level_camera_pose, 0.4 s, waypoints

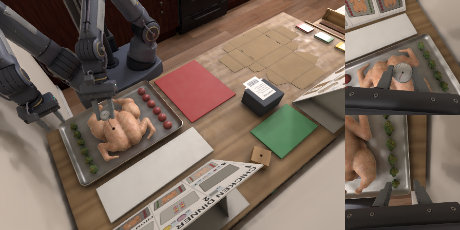R -475 603 406, 0 100 0, -83 0 -56, 47. L -277 579 413, 5 82 -57, -100 0 -9, 38. Base. Camera 742, -6 82 57, 100 7 0
R381651351500600500417500444047 L431645353505582443400500491038 B500500500

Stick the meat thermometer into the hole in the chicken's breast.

L431646353505582443400500491028
